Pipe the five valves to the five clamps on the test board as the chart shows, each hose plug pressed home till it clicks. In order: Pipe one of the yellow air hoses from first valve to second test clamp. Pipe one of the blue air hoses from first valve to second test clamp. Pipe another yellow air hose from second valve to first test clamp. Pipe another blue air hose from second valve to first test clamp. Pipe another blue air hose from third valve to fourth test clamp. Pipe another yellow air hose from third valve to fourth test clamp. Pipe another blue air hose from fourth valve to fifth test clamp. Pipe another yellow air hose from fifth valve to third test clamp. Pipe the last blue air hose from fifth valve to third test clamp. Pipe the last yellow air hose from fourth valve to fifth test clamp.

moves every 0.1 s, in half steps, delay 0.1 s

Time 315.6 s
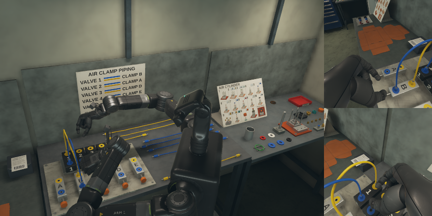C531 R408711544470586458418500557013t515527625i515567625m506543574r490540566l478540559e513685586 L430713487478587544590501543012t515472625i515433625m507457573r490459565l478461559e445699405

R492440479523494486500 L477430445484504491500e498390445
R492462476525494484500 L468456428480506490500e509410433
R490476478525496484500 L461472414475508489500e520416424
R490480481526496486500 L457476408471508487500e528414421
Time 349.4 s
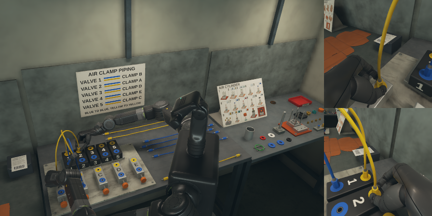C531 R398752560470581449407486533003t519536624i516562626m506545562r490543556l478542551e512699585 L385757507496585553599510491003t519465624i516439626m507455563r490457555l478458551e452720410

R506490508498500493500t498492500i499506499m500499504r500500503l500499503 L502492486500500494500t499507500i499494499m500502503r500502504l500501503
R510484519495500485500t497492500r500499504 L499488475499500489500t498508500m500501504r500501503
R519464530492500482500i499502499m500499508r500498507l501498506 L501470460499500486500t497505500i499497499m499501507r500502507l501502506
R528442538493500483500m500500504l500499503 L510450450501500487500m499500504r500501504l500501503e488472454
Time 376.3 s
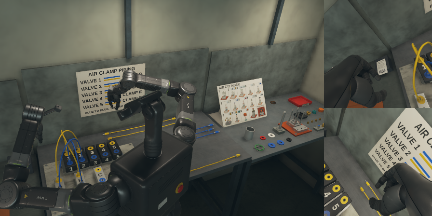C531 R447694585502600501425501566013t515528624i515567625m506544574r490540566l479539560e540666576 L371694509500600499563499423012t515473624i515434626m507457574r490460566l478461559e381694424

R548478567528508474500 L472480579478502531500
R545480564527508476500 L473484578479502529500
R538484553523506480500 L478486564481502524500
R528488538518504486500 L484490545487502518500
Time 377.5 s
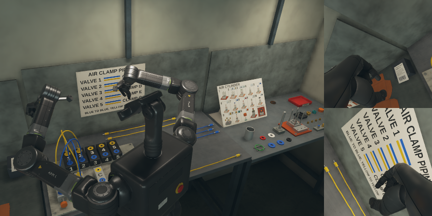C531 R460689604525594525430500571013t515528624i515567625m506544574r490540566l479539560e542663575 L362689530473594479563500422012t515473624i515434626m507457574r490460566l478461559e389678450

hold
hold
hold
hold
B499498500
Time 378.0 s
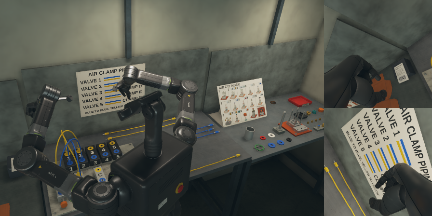C531 R460689604525594525430500571013t515528624i515567625m506544574r490540566l479539560e542663575 L362689529473594479563500422012t515473624i515434626m507457574r490460566l478461559e389678450

B498494498
B496487497
B493480495
B490473493
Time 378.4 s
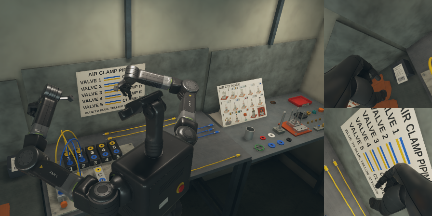C531 R462689605526593525430500571013t515528624i515567625m506544574r490540566l479539560e545663577 L364689531474594479562500422012t515473624i515434626m507457574r490460566l478461559e391678452

B488467491
B486461490
B485456489
B483452488
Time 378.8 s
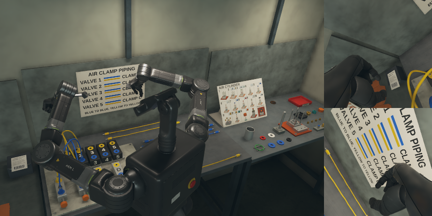C531 R480689614526593524432500573013t515528624i515567625m506544574r490540566l479539560e561663583 L380689542473594480560500420012t515473624i515434626m507457574r490460566l478461559e404678462

B481448487
B480444486
B480442485
B479441485
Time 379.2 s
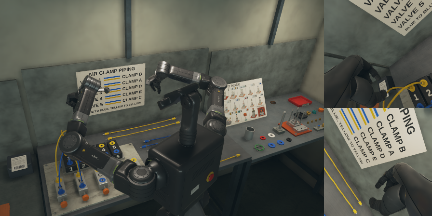C531 R507689626527593523435500576013t515528624i515567625m506544574r490540566l479539560e587663592 L404689559472594481557500418012t515473624i515434626m507457574r490460566l478461559e425678478

B478439485
B478440485
B478440484
B479442485
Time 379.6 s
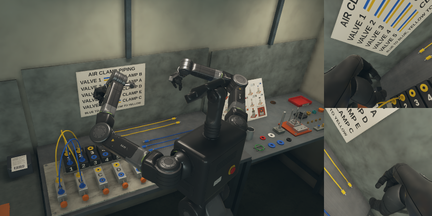C531 R539690640528594522438500579013t515528624i515567625m506544574r490540566l479539560e617663602 L434689577471594482553500415012t515473624i515434626m507457574r490460566l478461559e451678495

B480444486
B481447487
B482451487
B484456488
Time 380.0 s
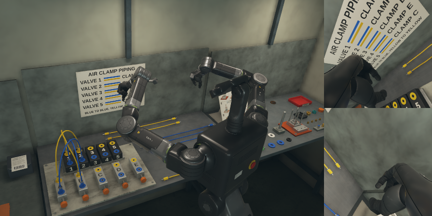C531 R570690651529594520442500581013t515528624i515567625m506544574r490540566l479539560e646663610 L462689593470594484549500413012t515473624i515434626m507457574r490460566l478461559e475678510

B486461490
B489466492
B491473493
B493479495
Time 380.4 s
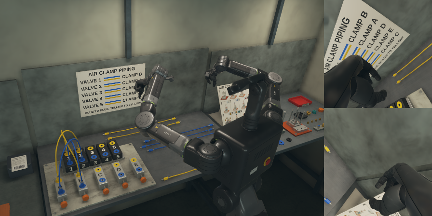C531 R593689658529594520444500583013t515528624i515567625m506544574r490540566l479539560e667662614 L483689603470594485547500412012t515473624i515434626m507457574r490460566l478461559e493678520

B495486497
B497493498
L498498496
hold
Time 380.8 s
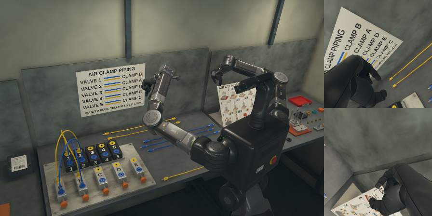C531 R601690661529594519445500584013t515528624i515567625m506544574r490540566l479539560e675662616 L491689607470594485546500411012t515473624i515434626m507457574r490460566l478461559e500678523

hold
hold
hold
hold
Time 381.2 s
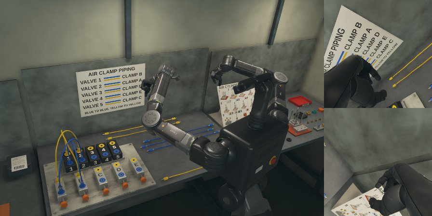C531 R601689660530594519445500584013t515528624i515567625m506544574r490540566l479539560e675663616 L490689607470594485546500411012t515473624i515434626m507457574r490460566l478461559e500678524

hold
hold
hold
hold
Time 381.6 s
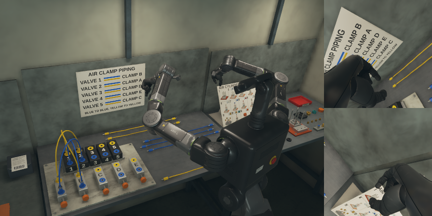C531 R601690660530594519445500584013t515528624i515567625m506544574r490540566l479539560e675663616 L491689607470594485546500411012t515473624i515434626m507457574r490460566l478461559e500678524

R500512497503502494500 L503512497497500506500
R498530496508502488500 L504530498494500513500
R497550495513504479500 L506552500488502522500
R494564495517506472500 L506566500485502529500
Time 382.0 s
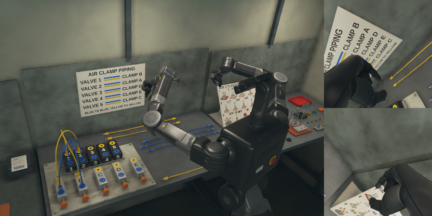C531 R601692660533592521446500584013t515528624i515567625m506544574r490540566l479539560e674663616 L491692607466592483546501411012t515473624i515434626m507457574r490460566l478461559e500680524

R494570495518508471500 L506572500483500531500
R494572495518506471500 L506572500483500531500
R497576495518506471500e452512511 L507578498483502531500
R497582495518506471500 L508584500483502531500
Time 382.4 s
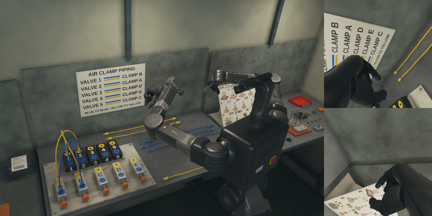C531 R601707660552580529450501587013t515528624i515567625m506544574r490540566l479539560e667667619 L491706607447580473545500411012t515473624i515434626m507457574r490460566l478461559e502686526

R497590495516506474500 L506592500486500528500
R497600495512506478500 L504600498490500523500e519542512
R498602496509504484500 L503602497494502516500
R498600496508502488500 L500600497495502512500
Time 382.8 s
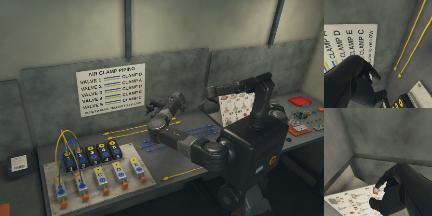C531 R601725660568565534454500589013t515528624i515567625m506544574r490540566l479539560e656672621 L492725607432565466544500410012t515473624i515434626m507457574r490460566l478461559e506694528

R500600497505502491500e463548502 L503600497495500509500
R500596497505502491500e460546499 L503598497495500509500
R498578496504500493500 L500580497496500507500
R498556496503500494500 L500558497497500506500
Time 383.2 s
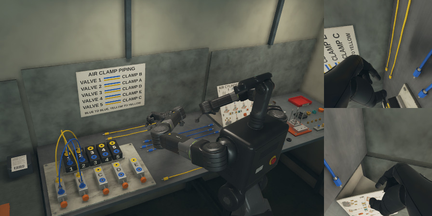C531 R601747660573558536456500590013t515528624i515567625m506544574r490540566l479539560e647683622 L492747607427558464544499410012t515473624i515434626m507457574r490460566l478461559e511705529

R500528497501500499500 L500528497
hold
R500498497
hold
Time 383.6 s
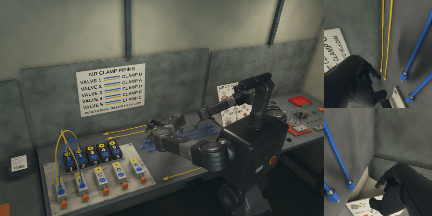C531 R601755660575556536456500590013t515528624i515567625m506544574r490540566l479539560e644687621 L492755607426556463544499410012t515473624i515434626m507457574r490460566l478461559e513709530

hold
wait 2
R500494497 L498498496
hold
L498498496
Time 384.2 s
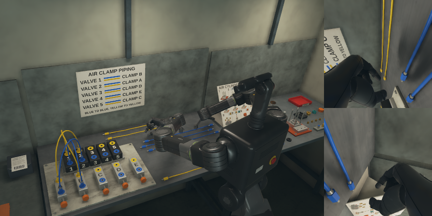C531 R601755660575556536456500590013t515528624i515567625m506544574r490540566l479539560e645687621 L492755607426556463544499410012t515473624i515434626m507457574r490460566l478461559e513709530

hold
hold
hold
R498522496501502501500 L501520499501500501500
R496544496 L501544501
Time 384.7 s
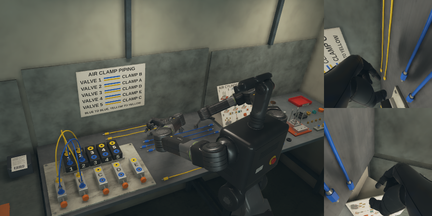C531 R601755660574556536456500590013t515528624i515567625m506544574r490540566l479539560e645687621 L492755607426556463544500410012t515473624i515434626m507457574r490460566l478461559e513709530

R496556496503502500500 L503558503503500500500
R496552496503502500500e474530493 L502554504504500501500
R498546496 L501548499
R500538494 L500538497e519512506
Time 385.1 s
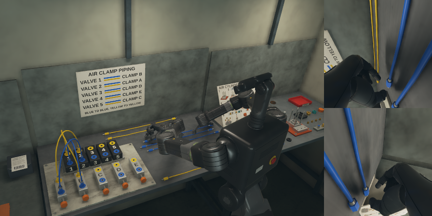C531 R600766660575556536458499591013t515528624i515567625m506544574r490540566l479539560e640694620 L492766608425556464544502410012t515473624i515434626m507457574r490460566l478461559e518714531

R501528496501500501500 L500528497
R500520497 L500518497
L501512496
R500506497
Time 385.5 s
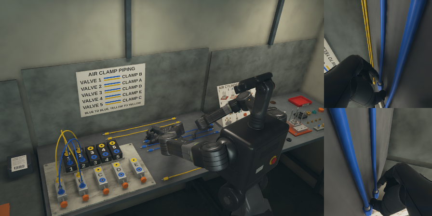C531 R600771660575556536458498591013t513528624i515567625m506544574r490540566l479539560e638697619 L492771608425555464544503410012t513472624i515433626m507457574r490460566l478461559e521716532

L500510497t503501500
Rt503499501
Ri501499500 Lt504501500
Rt503504500i501495500 L500508497t503496500i501506500
R500504497t502505500 L500506497t502496500
Rt502506500i501494500 L500504497i501506500
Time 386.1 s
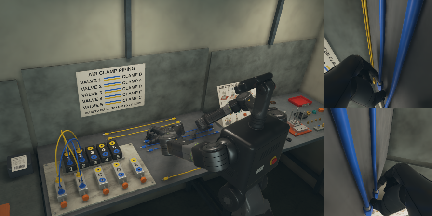C531 R600771660575556536458497591012t513528624i515567626m506544574r490540566l479539560e638698619 L492771608424555465544503410012t513472624i515434626m507457574r490460566l478461559e521716532

R501502499t502505500i501493500 L500504494t502496500i501508499
Rt502505500i501492500 L500502494i501509499
Rt502505500i501491499 Lt501496500i501509499
R503502494t501505500i501490499 Lt501496500i501509499
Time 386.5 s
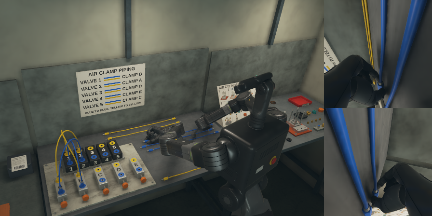C531 R600771660575556536458497591005t514533625i515564627m506544574r490540566l479539560e638698619 L492771608425555465544503410006t514468624i515437626m507457574r490460566l478461559e521716532

Rt502506498i502489497 Lt501500500i501507499
Rt503517493i504476491m500500498r500501498l500501498 L500502494t502489496i503517494m500500499r500500499l501500499
Rt505529486i507466483m500500497r500500497l501500497 L500500494t503477490i505528487m500500497r500500497l501500497
Rt505533484i508464481m500500497r500500497l501500497 Lt504468485i507535481
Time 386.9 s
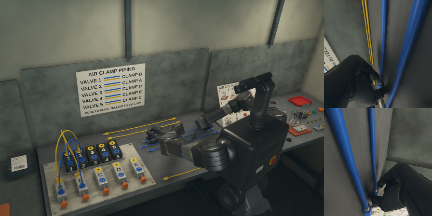C531 R600771660575556536458497591002t514535624i515561627m506544574r490540566l479539559e638697619 L492771609425556465544503410003t514467624i515440627m507457574r490460566l479461559e520716532

R501502496m500500497r500500497l501500497 L501502496m500500497r500500497
Rm500500497r500500497 Li506532483m500500497r500500497l500500498
Rm500500497r500500497l500500498 Lm500500497l501500498
Rm500500497r500500497l500500498 Lm500500497r500500497l501499498
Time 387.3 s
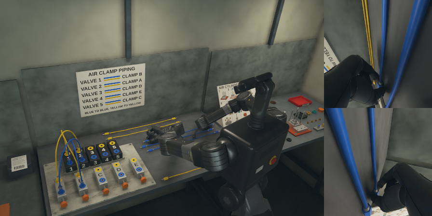C531 R600771660575556536458497591000t515536624i516559626m506544570r490540562l479539555e638697619 L492771608425556465544502410001t515465623i516443626m507457570r490460562l479461556e520716531

Lm500500497r500499497l500499498
Rm500500497r500501497l500501498
R501498496 L501500496m500500497r500499498l500500498
R501486496496500499500 L501488496497500497500
R499472499493500499500i507466482m500500497r499501499l500501499 L502472491497498495500m500500497r500499498l500499498
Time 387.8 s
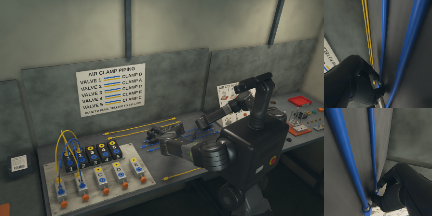C531 R600771660575556536458498591000t515536624i516559626m507544566r490541558l479540552e639697619 L492771608425556465544502410001t515465623i516442626m507456566r490459558l479460553e520716531

R492456509491496508500t503529486i506469484 L508460483502496489500t504472487i506529485m500499498
R485450516490492518500t501522491i505476490m500500497r500501498l500501499 L514456469508496483500t502480492i504522490m500499498
R481446524487490523500t500515495i503483494m500501498l500501499 L520452459511494475500t501485495i503517494r499499499l500499499
R477442528484488526500m500501499r500501499 L524448452515492471500t501481493i503520491m500499499
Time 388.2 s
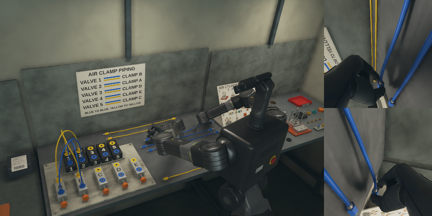C531 R598764662571562534455501589001t516536624i516559626m507545563r490542557l478541551e643692621 L494765605430562464546500411001t516465624i516443626m507455563r490459556l478459551e514714528

R472440528483486531500r499502500 L528446450517490469500t501477491i503523489r499498499
R470442524483486531500e544464502 L531448450517490469500t502474489i505526487e458492457
R469446520482486529500 L534452453517490469500t503471487i506529486r500499500e464494460
R467448519479486529500t500519493i503481493 L536454454518492471500t503468485i505531484
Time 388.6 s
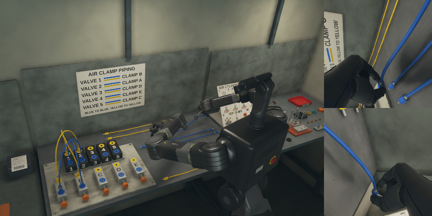C531 R592753668553579532447501585002t515535624i516559626m507546562r490543556l478542551e653685622 L500755596447579469550500414002t515466624i517443625m507455562r489457555l478458550e504712518

R464450516479486529500t500517494i503483494 L537456458518492471500
R462452512480486528500t500519493i503481493m500500501 L540458461518490471500i506531483
R459456507479486527500t500517494i502483494 L542462465518490471500
R459458504479486527500 L542462468520490469500
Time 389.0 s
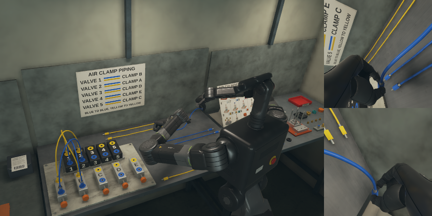C531 R584744671533591524438501579002t515535624i517559626m507546562r489544556l478542551e659681621 L509747588466591478555500417002t515465624i517443626m507455562r490457556l478458550e498713510

R459460501477486525500 L542464471521492471500
R460462497477486525500 L544468472520492472500
R459464492476486527500 L544470475520492472500e499514480
R458468490476486524500 L543472479521492473500e500514482
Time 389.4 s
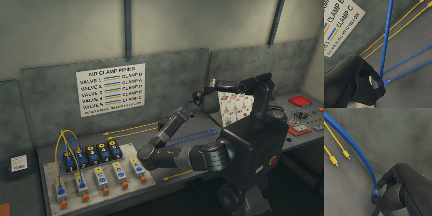C531 R575736672513599511430502572002t514535624i516559626m507545563r489544556l478542551e659680621 L519740582487599490560500420002t515465624i516443625m507455562r490457556l478458550e497716505

R460470485474486523500 L543474485521492473500t502475490i504525489
R459472482474486523500 L542478486521492473500t501483494i503517493r500500499
R459474480474486523500 L542478489521492473500t501486495i502514494
R460476475474488523500e480508501 L539480492523492475500i502515494
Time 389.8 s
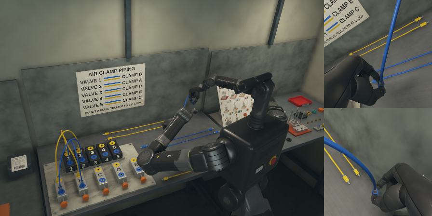C531 R565731669496600493423501564002t514535624i516559626m507545563r489544556l478542551e657681622 L528735580507600505564500424002t515465624i517443626m507455562r490457556l478458550e497720501

R463480472474488520500 L539484495523492475500
R463480469471486520500 L538486496524492476500
R466486467473486519500 L535488499523492477500
R468490464473486519500 L533490502524492476500
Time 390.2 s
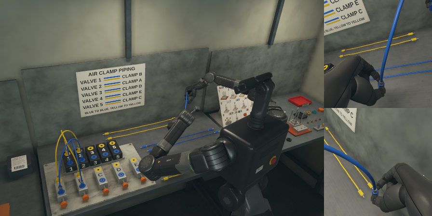C531 R557726663483595473417501556002t514535624i516559626m507545563r489544556l478542551e652684622 L537731579524595522569500428002t515466624i517442626m507455562r490457555l478458550e500727498

R471492461471486517500 L533492505524492476500
R472492459471486517500 L530494505523494477500
R477494466477490514500 L524496506522494482500
R483496474482492511500 L517498502516496488500
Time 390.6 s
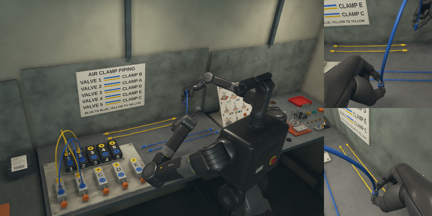C531 R550724655475584452412500547002t514535624i516559626m507545563r489544556l478542551e646689621 L545729581537584539573499431002t515466624i517442626m507455562r490457555l478458550e504734494

R491496484490496505500 L510498501509498492500
Le498500496
R500498497
hold
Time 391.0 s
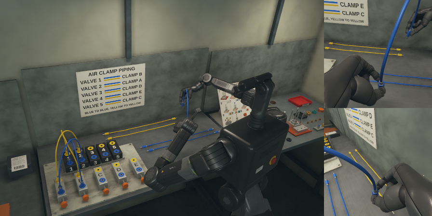C531 R547724651473579445410500544002t514535624i516559626m507545563r489544556l478542551e644692621 L547729583542578546574500433002t515466624i517442626m507455562r490457555l478458550e506737491

hold
hold
Rt503517494
R501498496 L501500496
hold
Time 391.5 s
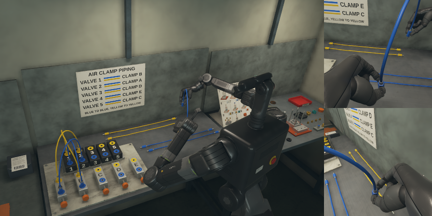C531 R547724651473579445410500544002t515535624i516559626m507545563r489544556l478542551e644692621 L547729583542578546574500433002t515466624i517442626m507455562r490457555l478458550e506737491

hold
L501498499
hold
hold
L500498497 B501501503
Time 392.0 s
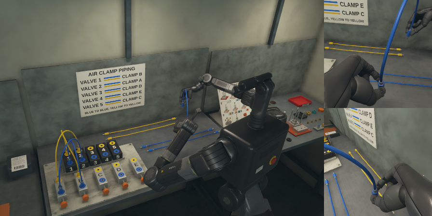C531 R547724651473579445410500544002t515535624i516559626m507545563r489544556l478542551e644692621 L547729582542578546574500433002t515466624i517442626m507455562r490457555l478458550e506737491

Lt502485495r500500501 B503506512
B507512524
Rt501517494 B511518537
B514523549
